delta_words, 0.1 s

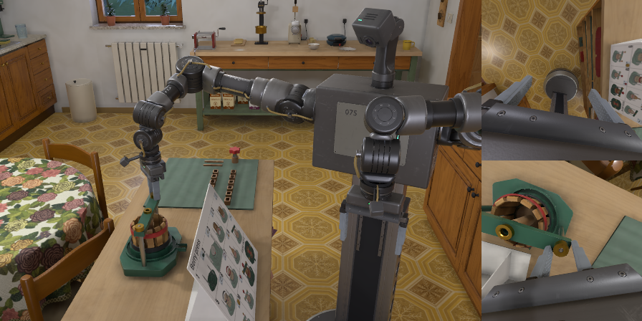R -307 756 1367, 0 100 0, -48 0 88, 38. L 277 594 842, 1 100 0, -88 1 47, 110. Base. Camera 932, -1 42 91, 100 2 0

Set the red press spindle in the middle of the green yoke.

R left 1 up 4 tipaway 0 L right 0 B500500500
